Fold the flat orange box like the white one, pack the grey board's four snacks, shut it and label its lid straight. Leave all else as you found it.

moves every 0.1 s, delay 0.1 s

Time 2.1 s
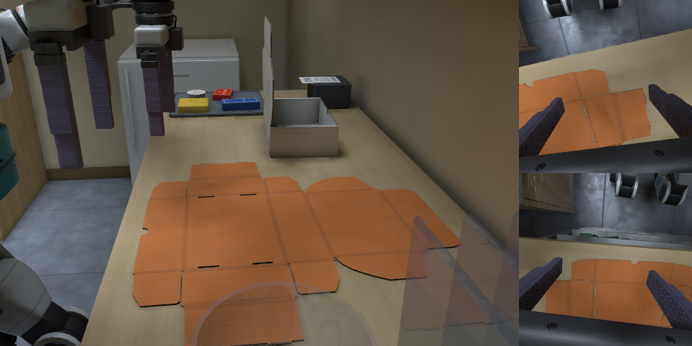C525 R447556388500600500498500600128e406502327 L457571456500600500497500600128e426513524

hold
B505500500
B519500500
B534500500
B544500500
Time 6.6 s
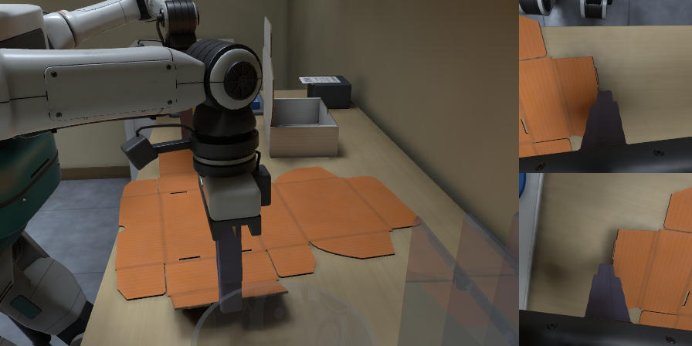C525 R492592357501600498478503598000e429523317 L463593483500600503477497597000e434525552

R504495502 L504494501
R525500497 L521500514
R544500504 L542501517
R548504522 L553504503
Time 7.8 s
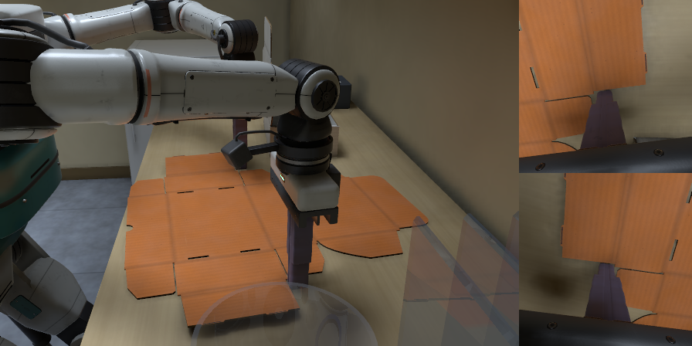C525 R514603377501600500478500597000e450525340 L492603476500600500477500597000e447529536

R500501507 L504501492
R501501513 L507500485
R501500510 L506500487
R500499505 L503499494
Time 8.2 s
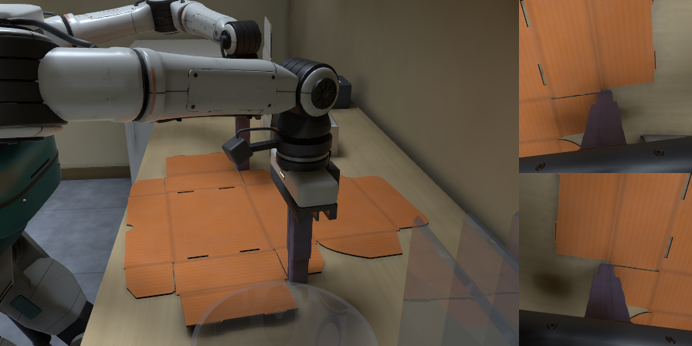C525 R514603379500600499478501598000e450525341 L493603473499600501477499597000e449529533

R500493507 L502493494
R499486508 L502486493
R498481511 L502481490
R498483510 L501483490
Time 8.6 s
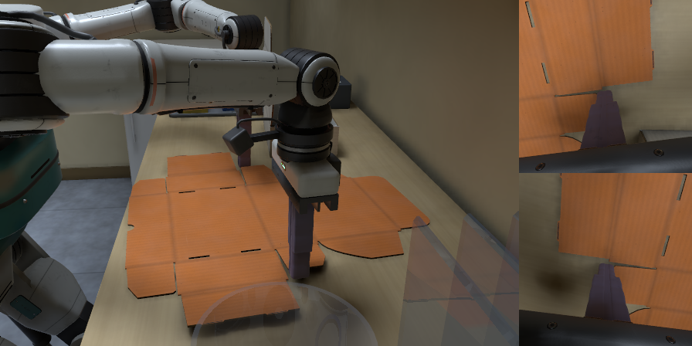C525 R515599380501600498478502598000e450524342 L494599472499600502477498597000e449528532

R502503496 L498502505
R504523482 L495522519
R502520491 L498520509
R497503512 L503503487
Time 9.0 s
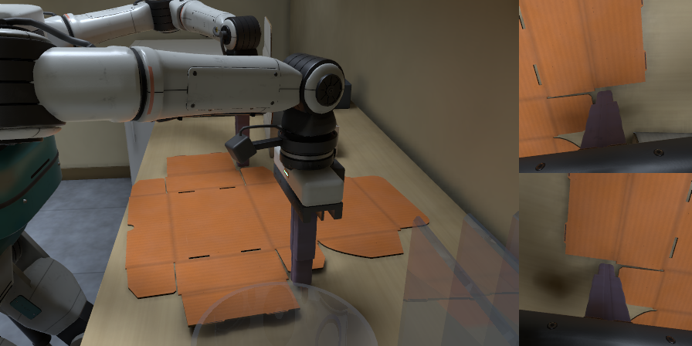C525 R515602376500600500478500598000e450525341 L493602476500600501477499597000e448529535

R496488518500500500500 L503489482
R498481511 L502481489499500500500
R497477516505500501500 L503476485495501499500
R496477521509499502500e498492501 L504476480491501498500
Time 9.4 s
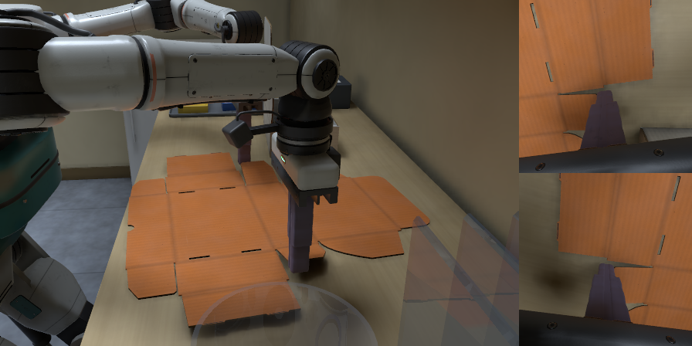C525 R514597381500600499479501598000e450524342 L494597471500600500477500597000e449528532

R494481527512499503500e499494501 L505480474488500497500
R494487530513499503500 L506487471487500497500
R494497530512500503500 L507497470488500498500
R494502530511500503500 L507502470489500498500
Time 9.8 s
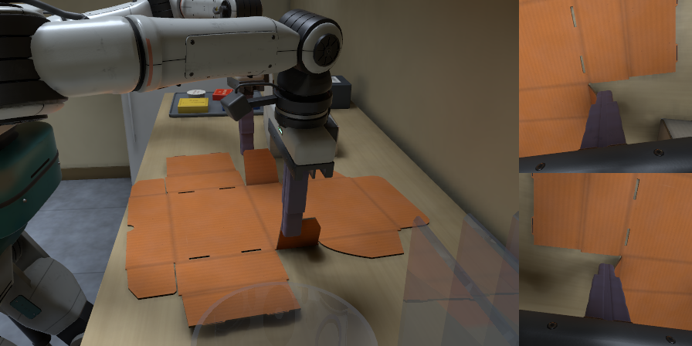C525 R512589391497599515478484596000e450522342 L496589461504599484478516596000e449527532

R493508529507500502500 L507507471493500498500
R494510527 L507511473
R495515523 L505515476e508503481
R496519519 L504519481
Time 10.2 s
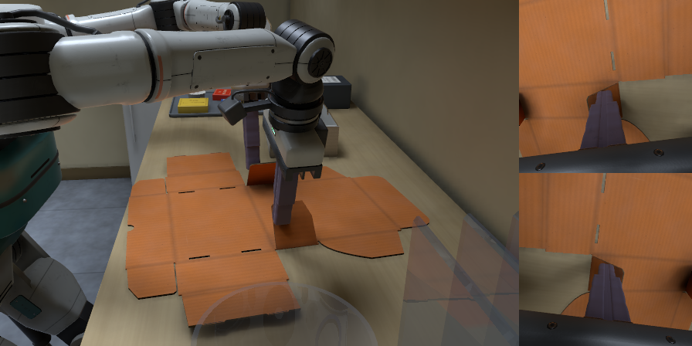C525 R509593403494597523479476595000e451525344 L499593449505597477478524595000e452530527

R497521513 L503520487
R498519508 L502519492
R499512504 L501512496
R500502502 L500503499
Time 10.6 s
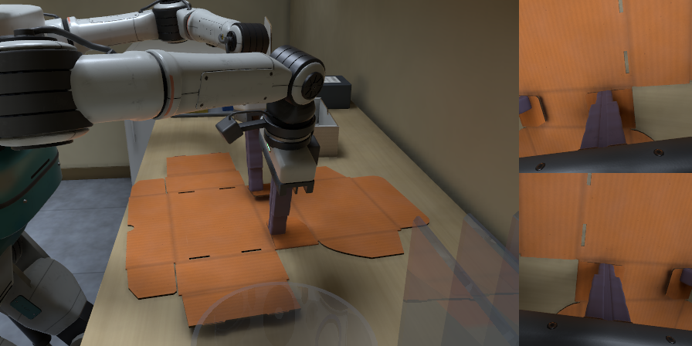C525 R508600408495597523479476595000e453528346 L500600444506597477478524595000e454533522

R500489501 L500489499
R499473499e497486500 L499473501
R498458488498500499500e493477497 L493458510503500500500
R495455474495500499500e488475491 L485455522505500501500
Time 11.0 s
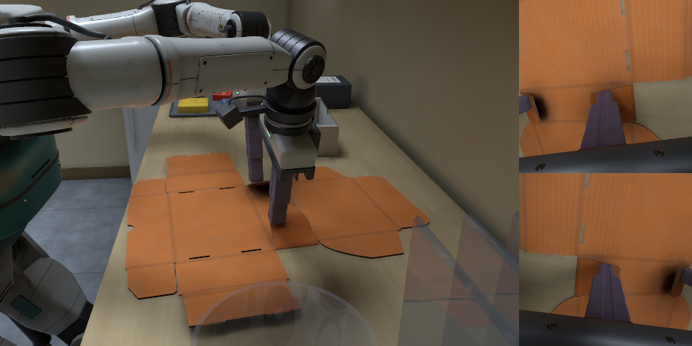C525 R508593408495597523479476595000e453526346 L500593444506597477478524595000e454531522

R489473456493500499500 L472473535506500502500
R483494443493500499500 L461494544507500502500
R482507437493500499500 L457507549507500502500
R484513436493500499500e473504464 L458512551507500502500e475500542
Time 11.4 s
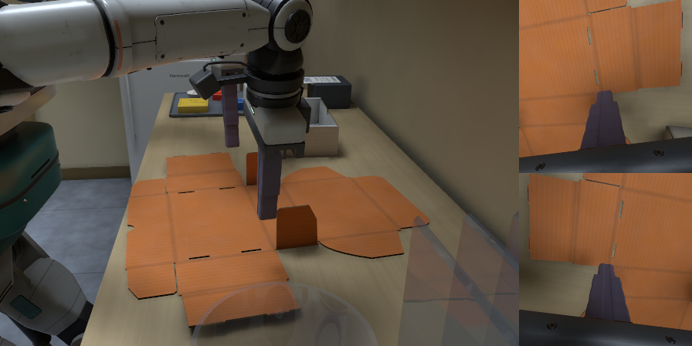C525 R503584387497599514478486597000e445519336 L486584460504599486478514596000e448523532

R488519438493500499500e475506469 L462519553507500503500e473503539
R491524440493499499500e478510474 L466526552507500503500
R494532446494500499500e482513479 L471534547507500502500
R495536455495500499500 L476537540506500502500
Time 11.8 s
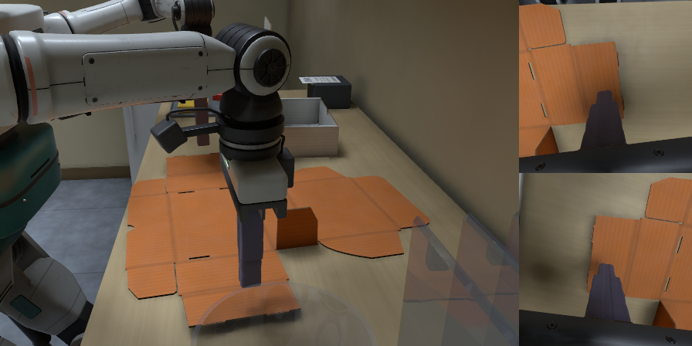C525 R498593361499600504478496597000e434522322 L470593482502600496477505597000e436525550

R497528474 L486528523
R499515491498500500500 L495515508
R501505499
hold
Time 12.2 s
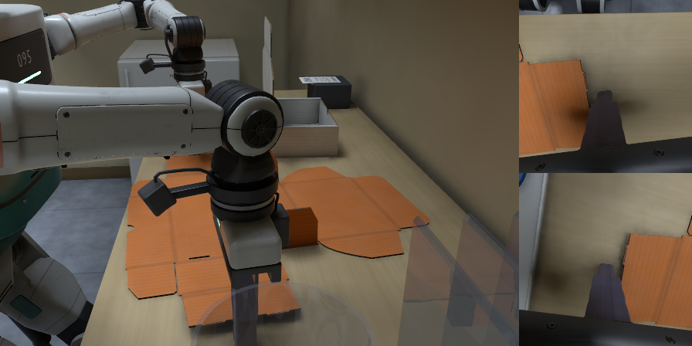C525 R497603351500600500478500598000e430527317 L465603490500600500478501597000e430530557

hold
R499501509 L504501489
R499500515 L507500480
R499500511 L505500484
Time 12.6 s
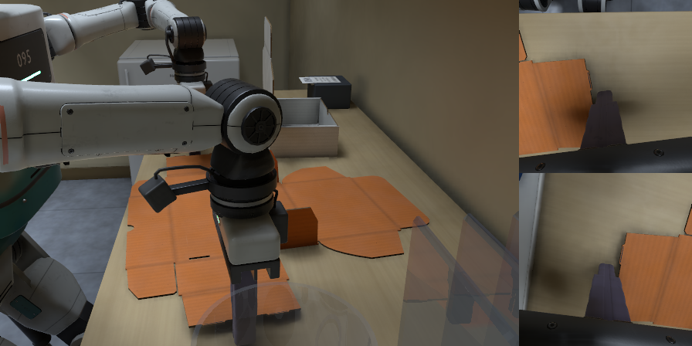C525 R497603353500600500478500598000e431526318 L466603488500600500477500597000e431530556

R499498505 L502498493
R499488506 L502488493
R498477510 L503477490
R497471517 L504470483
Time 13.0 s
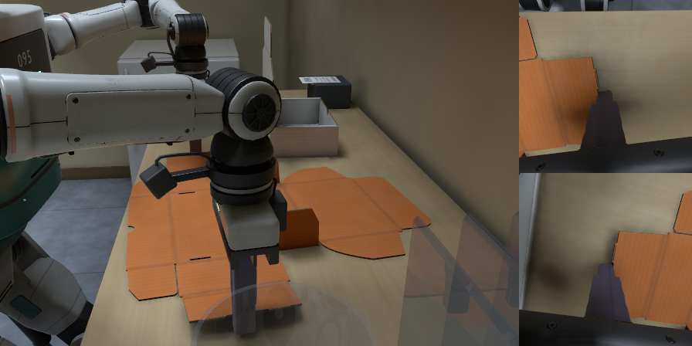C525 R496599355500600499478501598000e431526318 L467599485500600501478499597000e435529552

R496471520 L505471480
R498481509 L503481491
R498492495 L496492505
R481498484 L475498507e487497512
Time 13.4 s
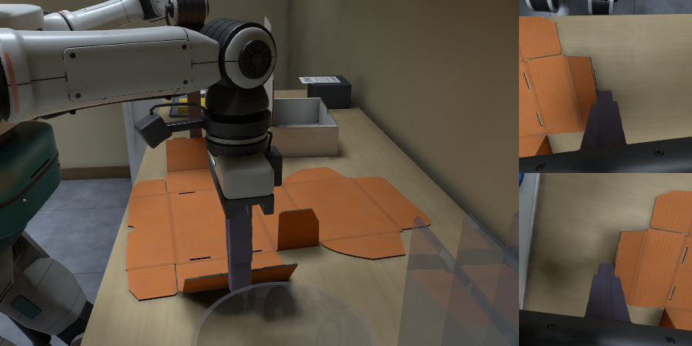C525 R495590359500600499478501598000e432522320 L468590481500600500477500597000e437524548

R460500483 L456500499e487494511
R449503498 L453504479
R451509518e476506485 L463510463
R462525529e491505494 L478525458
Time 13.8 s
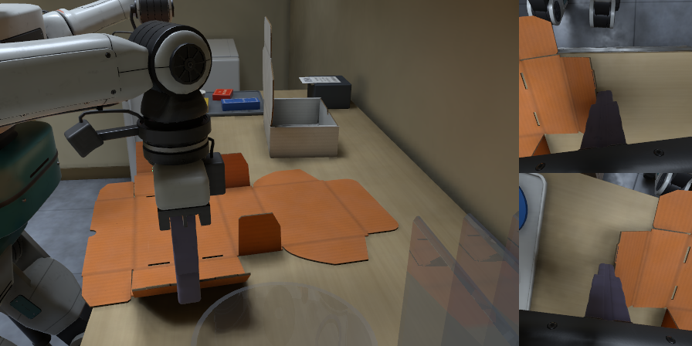C525 R479590356501600499478501598000e420525311 L451591476501600500477500597000e434522551

R474537529e503506500 L489536463
R486532519 L496531477
R494526507 L497525493
L495525498501501503500
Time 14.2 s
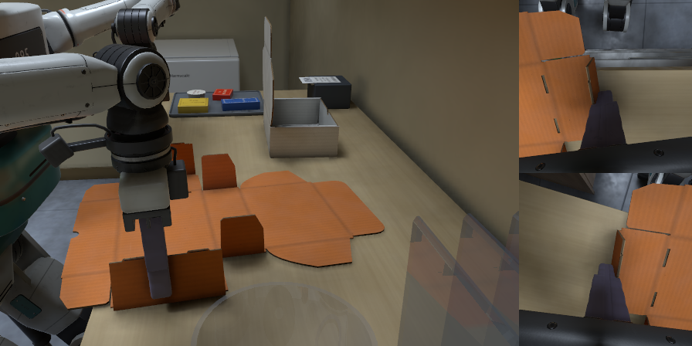C525 R471597365503600499478501598000e419525310 L448597464503600499477502597000e444522539

R503502499500500501500 L503501499500500501510
L503501499500500501505
R502503501
R499504501501500500500
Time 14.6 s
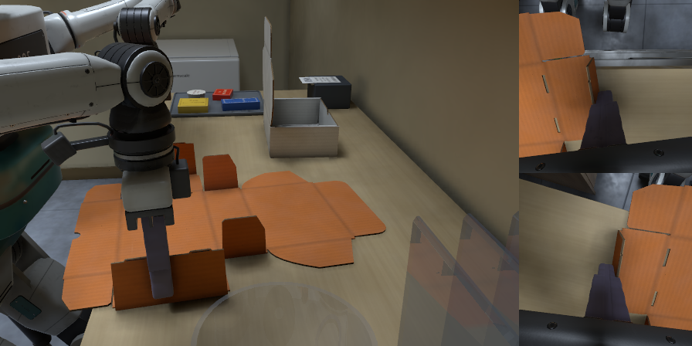C525 R471596365503600499478502598000e419526310 L449596464502600499477501597000e443523540

hold
hold
hold
R500503501508500503500 L502502497493501499500
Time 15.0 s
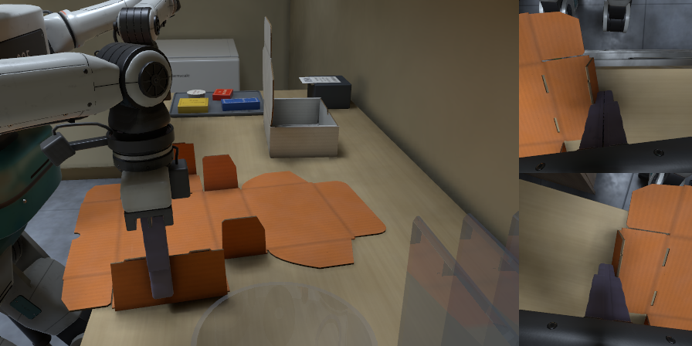C525 R471596365503600499478501598000e418526310 L449596464502600499477501597000e443523540

R500502501515499506500 L502500495487502498500
R500502502517499506500 L502501494484501497500
R500504504515500505500 L503503494485501497500
R499510505505500502500e499500499 L503509494494501499500
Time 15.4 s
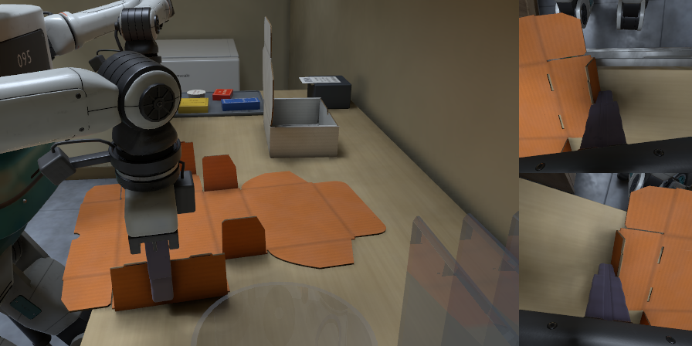C525 R471596364497598517478482596000e414530307 L449596464505599484478517596000e438527548

R499516505494500499500 L503515494505500502500
R499522505487499498500 L503521494512500503500
R499528505486499499500 L503526494514500504500
R498529506491500501500 L503528493509500503500
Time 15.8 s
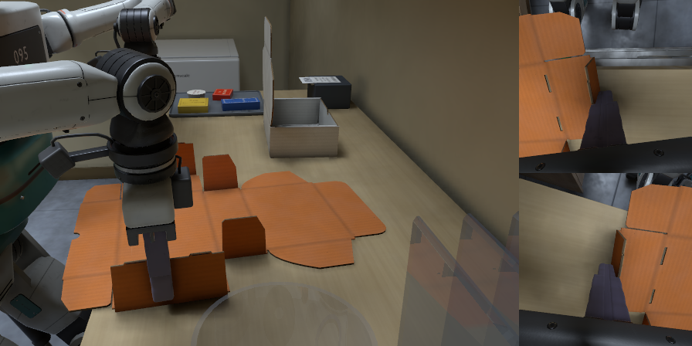C525 R471597364501600505478495597000e416527309 L449597464503600494478507597000e441525544

R504504498501500501500 L504502499499500501500
hold
L504503498497500499500
R500505502
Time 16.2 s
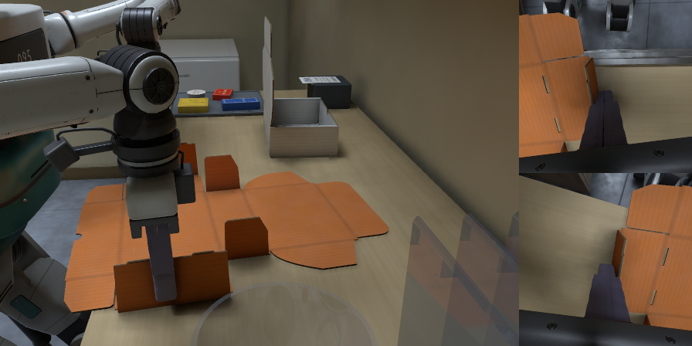C525 R472596364501600503478497598000e418527309 L450596464502600496478504597000e443524541

hold
R500504502 L502503498500500500500
R500501503499500502500 L502499496502500501500
R500496506497499502500 L504495494504500502500
